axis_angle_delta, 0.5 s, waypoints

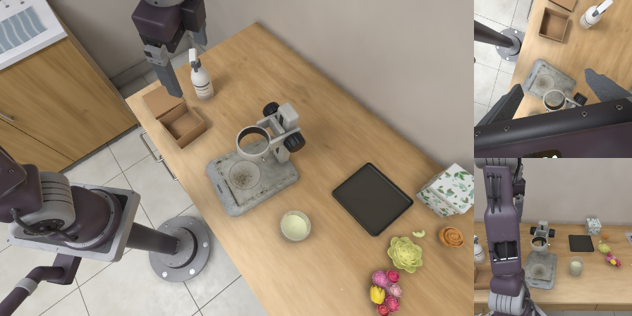R 309 280 434, -11 13 -99, 20 97 10, 110. Camera 479 -43 754, -14 40 -90, 98 15 -9

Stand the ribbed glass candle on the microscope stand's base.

position: 8.7 -10.3 -9.0; rotation: 0.43 0.45 -0.78 31.1
